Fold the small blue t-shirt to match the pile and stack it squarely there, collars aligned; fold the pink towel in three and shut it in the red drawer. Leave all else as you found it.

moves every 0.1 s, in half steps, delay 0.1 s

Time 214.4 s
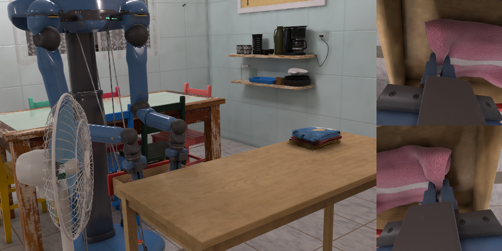C513 R440663668511599508419514444013e360589691 L477663694489599492419486443012e435590760

R500520500 L500520500
R500518500 L500518500500500498500
R500516500 L500516500
R500512500 L500512502
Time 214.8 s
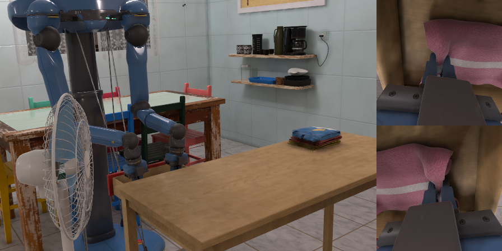C513 R440667668511599507419513443013e361589691 L477667694490599493419487443012e436590759

R500510500 L500508500
R498506500498500502500 L500506500
R498504500
hold
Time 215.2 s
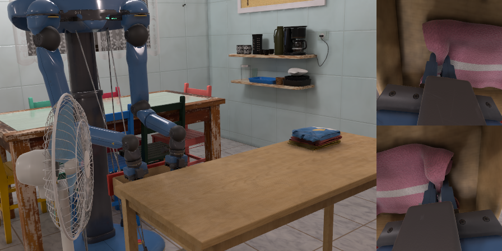C513 R440668668510599506418512443013e362589691 L478668694490599493419487443012e436590759

hold
R496504498500500502510 L502502502502500498510
R494504499500500502512 L504502504502500498513
R494504497498500504500 L507502505504500496500
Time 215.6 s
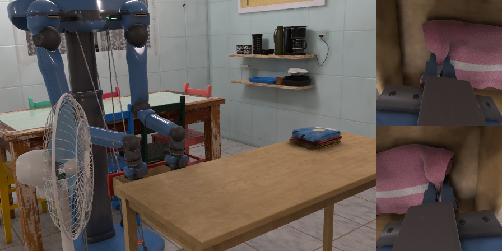C513 R440668668510599506419512443013e362589691 L478668694491599493418488443012e436590759

R491504495497500506519 L509502505504500496520
R489504495495500507500 L509502507505500493500
R492502497495500507512 L507500505505500493516
R492500497497500506500 L507500505503500494500
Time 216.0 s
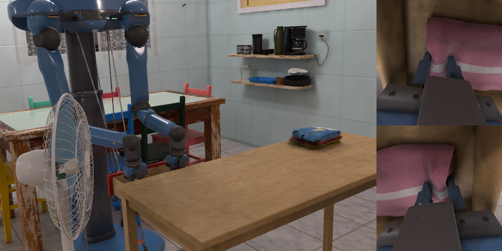C513 R438668667505600503418506443040e362589691 L480668695495600496418494443039e436590759

R494500497496500504506 L507500505504500496506
R493500495496500504500 L507500505504500496500
R494500497498500504503 L504500504504500496504
R496502496498500504500 L504502504504500496500
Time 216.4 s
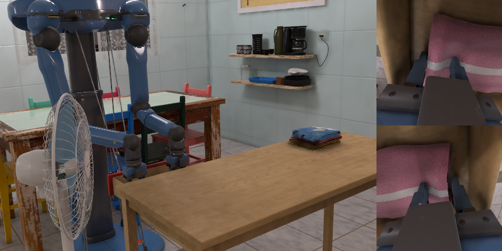C513 R437668666503600501418503443049e363589691 L481668696498600499418498443049e436590759

R496502496498500504500 L504502504
hold
hold
hold
R500492498 L500492500
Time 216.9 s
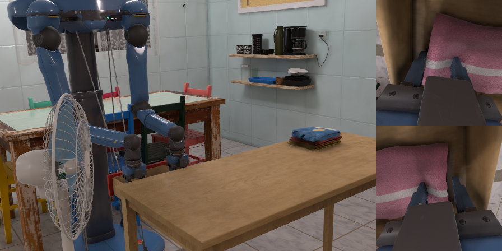C513 R436668665501600501418502443049e363589691 L481668696499600499418498443049e436590759

R498480498 L502480502
R498466500 L502466502
R500454500 L500454502
R498444502 L498444502
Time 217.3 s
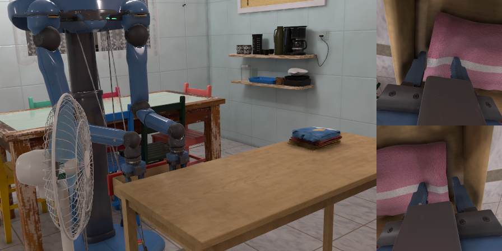C513 R436661665501600501418501443049e361589691 L482661697499600499418499443049e435590760

R496438504 L496440504
R497438506 L495440507
R495442509 L495442507
R493450511 L493448509
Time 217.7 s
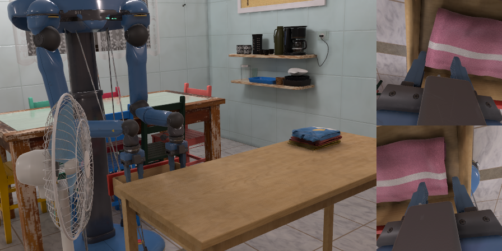C513 R436650666501600501418501443049e359589692 L481650698499600499418499443049e433590762

R491458511 L491458513
R489466513 L490466515
R490472515 L490472515
R493484511 L493484509
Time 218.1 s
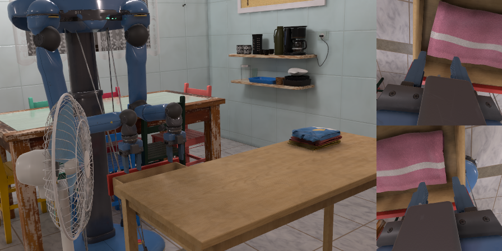C513 R433641669501600501418501443049e357590693 L479641701499600499418499443049e431590765

hold
hold
hold
hold
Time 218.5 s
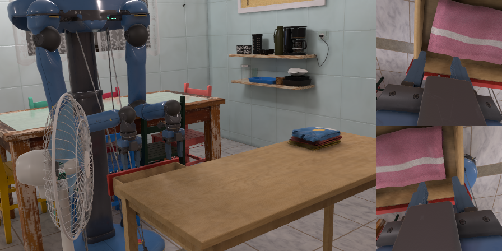C513 R433639670501600501418501443049e357590693 L478639701499600499418499443049e431590765

hold
R496498496 L492498505500508498481
R489496491500500498500 L483496508500516498500
R485496490 L477496509500520498500
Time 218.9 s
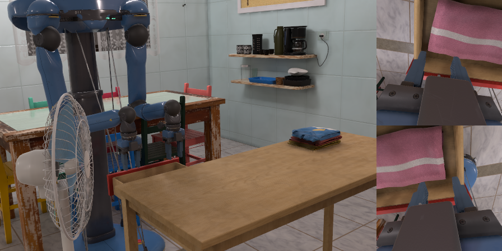C513 R432639669501600501418501443049e356590694 L477639702500600499416499446049e430589767

R483494488502500498500 L477496509500520498500
R478494484502500498500 L475498511500524498500
R478494484502500498500 L473500511500526496500
R478494484502500498500 L471500511500528496500
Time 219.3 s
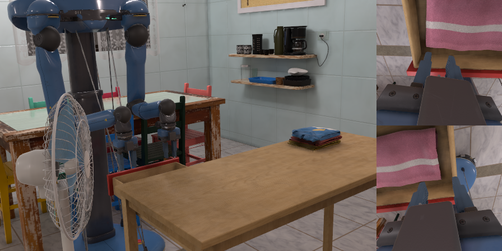C513 R428638666503600502418504443049e352590694 L471639704502600499407501464030e428588772

R476494483502500498500 L467500514500530498500
R474494481502500498500 L464500516500532498500
R472492481502500498500 L461500514498534496500
R472492481502500498500 L461500514498534496500
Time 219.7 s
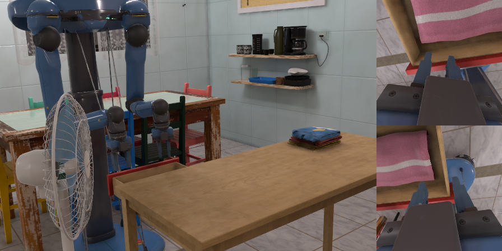C513 R423637662505600503418506443049e349590696 L464639707504600498401503484030e426586780

R474494481502500498500 L462500516500536496500
R476492481502500496500 L460500517500536496500
R476492483 L461500514500536496500
R476494483502500498500 L463502512500538496500
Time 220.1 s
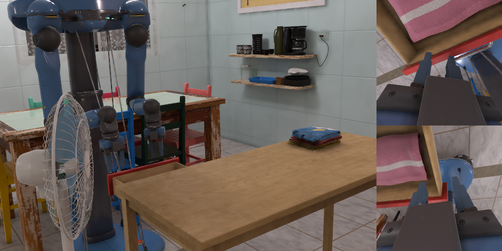C513 R417635658508600505418509443049e346590698 L456639710506600496401507511030e427584790

R478494484 L463504512500538498500
R480494486502500498500 L463506514500536498500
R482494486 L463506512498536496500
R483496488 L465508512500534496500
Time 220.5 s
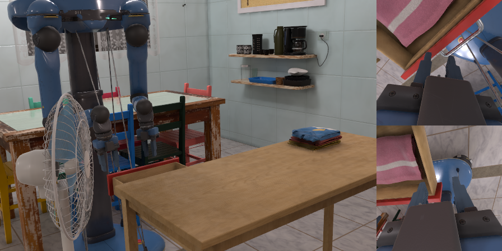C513 R412634654510599506419512443049e344590699 L446640713508599493410510542030e433581797

R485498492500500498500 L467510510500534496500
R491498495 L471512507500532498500
L476512505500530498500
L480514504500528498500
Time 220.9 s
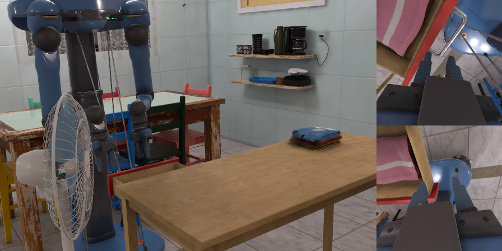C513 R410633653510599506419512443049e344590700 L440642715509599491423512563030e440579800

L484518504500528498500
L488522503500526498500
L490526501498522498500
L492530501498520498500
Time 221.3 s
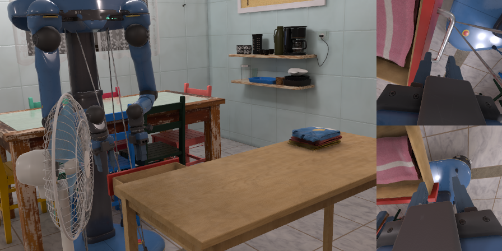C513 R410633653510599506419512443049e344590700 L437647716508599489436514575030e444579801

L494530499500516498500
L496528498500510498500
L500528498
L502532498
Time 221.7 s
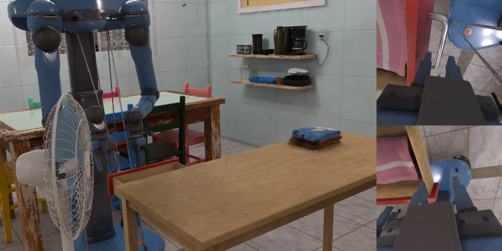C513 R410633653510599506419512443049e344590700 L436654715509599487444515581030e445579800

L504536496
L504538496
L502536496
L502532498
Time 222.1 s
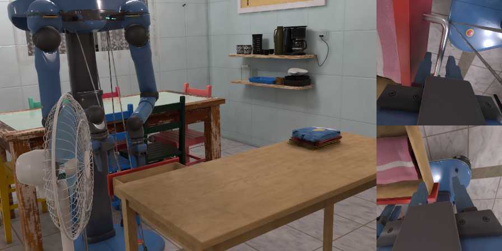C513 R410633653510599506419512443049e344590700 L437661715509599488444515581030e443581797

L502526498
L502514500
hold
hold
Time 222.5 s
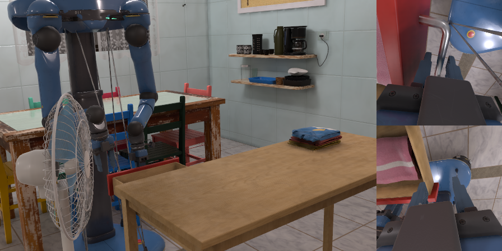C513 R410633653510599506419512443049e344590700 L437666714509599487444515581030e443581796

L498498500500500500470
hold
L500500500
hold
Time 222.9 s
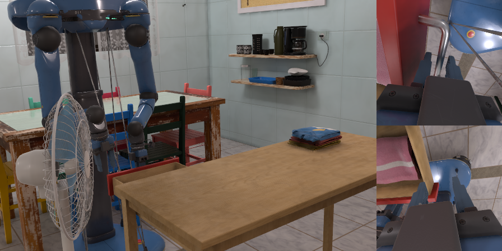C513 R410633653510599506419512443049e344590700 L437666714509599487444515581014e443581796

hold
hold
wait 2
L502500496
L505500491
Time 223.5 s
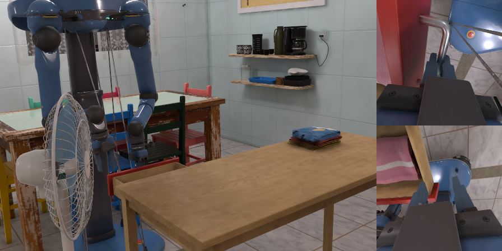C513 R410633653510599506419512443049e344590700 L437666714508599488443515581012e443581796

L510500485498502498500
L517500476496502496500
L523500467493502495500
L526500461493502495500
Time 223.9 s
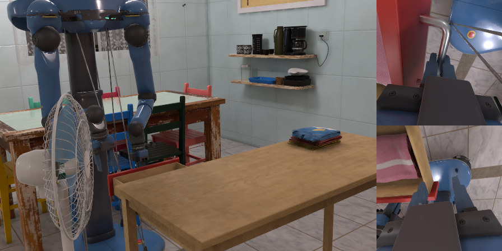C513 R409633653511599506419512443049e344590700 L439666712510599486443517581012e440582795

L531500454491502495500
L535500450489502493500
L536500446489502493500
L540500441489502493500
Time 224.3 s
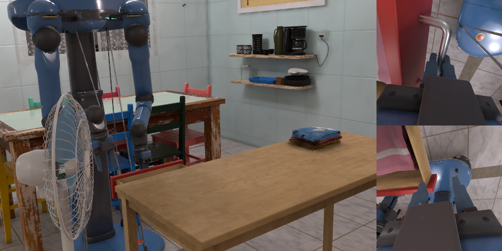C513 R410633653510599506419512443049e344590700 L444666704512598483444521580012e437584789

L541500437487502491500
L543498437487502491500
L543498437487502491500
L541498437487502491500
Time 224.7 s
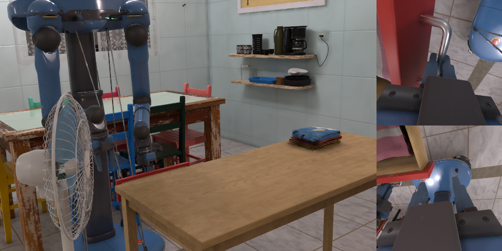C513 R410633653510599506419512443049e344590700 L452666693517596476445529578012e434587782

L540498439489502493500
L540498439489502493500
L538498441489502493500
L536498446489502493500
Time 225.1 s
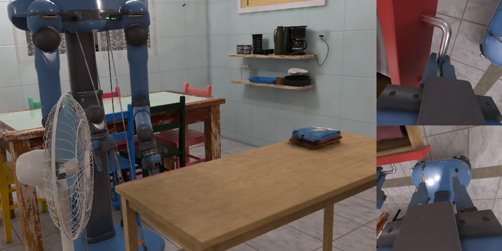C513 R410633653510599506419512443049e344590700 L460666682521593470446536576012e434589774

L533498450489502493500
L529498454489502493500
L527498457491502493500
L526498461493502495500
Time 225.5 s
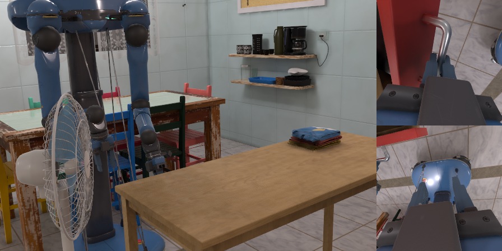C513 R410633653510599506419512443049e344590700 L466666673525590465448543574012e435589768

L522498463494502497500
L519498468493502495500
L517498472
L515498474494502497500
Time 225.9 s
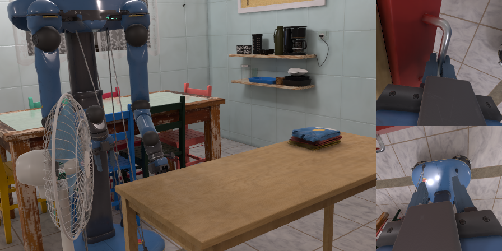C513 R410633653510599506419512443049e344590700 L469666669527589463449546573012e435590764

L513498476
L512498479
L510498481
L510498481
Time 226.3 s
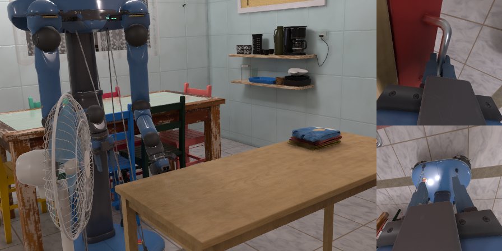C513 R410633653510599506419512443049e344590700 L471666667527588462449547572012e436590763

hold
L508498485
hold
hold
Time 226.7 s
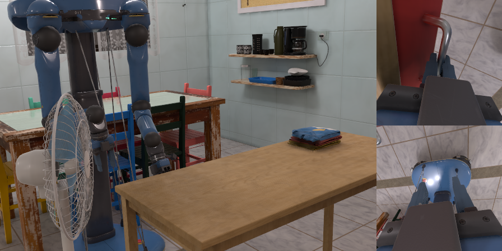C513 R410633653510599506419512443049e344590700 L471666666527588462449547572012e436590762

L501498494
L498498498498502498518
hold
hold
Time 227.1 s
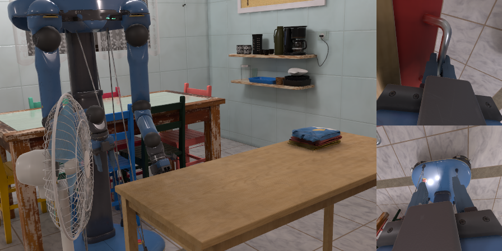C513 R410633653510599506419512443049e344590700 L471666666527588462449547572012e436590762

L498500498
hold
hold
L500498502
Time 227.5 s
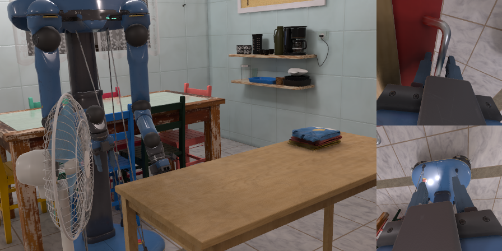C513 R410633653510599506419512443049e344590700 L471666665527588461450548572030e436590762

L498490504
L495482509
L491472513
L490464515
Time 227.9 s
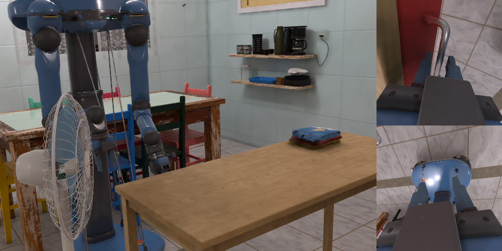C513 R410633653510599506419512443049e344590700 L470662667527588461450548572030e435590765

L488460519502500502500
L486456522504500504500
L487454526507500505500
L489454531507500505530
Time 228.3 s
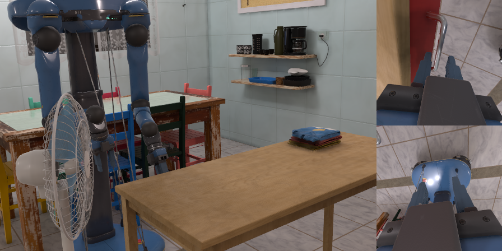C513 R410633653510599506419512443049e344590700 L467652672525590463449545573030e434589771

L492454539509500505500
L497454543509500505500
L497458543509500507500
L498464540511500507500
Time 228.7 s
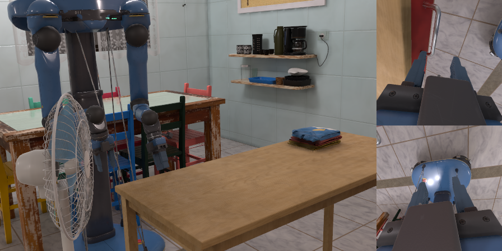C513 R410633653510599506419512443049e344590700 L466641682521593470447537576060e432588776

L498470538511500507500
L498476536509500507500
L500478534509500505500
L502480532509500505500
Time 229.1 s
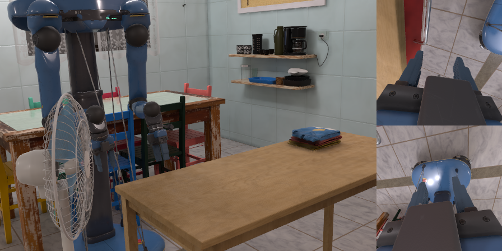C513 R410633653510599506419512443049e344590700 L466637689517596476446530579060e430587779

L501484530507500505500
L501488528506500503500
L502494518
hold
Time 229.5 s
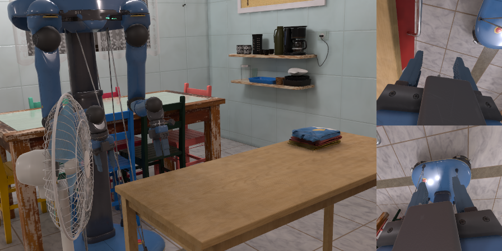C513 R410633653510599506419512443049e344590700 L466634695514597480445525580060e428587780

hold
hold
hold
hold
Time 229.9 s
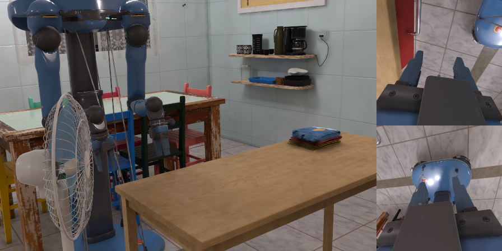C513 R410633653510599506419512443049e344590700 L466634695514597480445525580060e428587780

hold
hold
hold
hold
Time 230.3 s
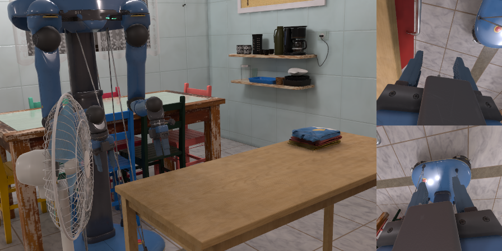C513 R410633653510599506419512443049e344590700 L466634695514597480445525580060e428587780

done
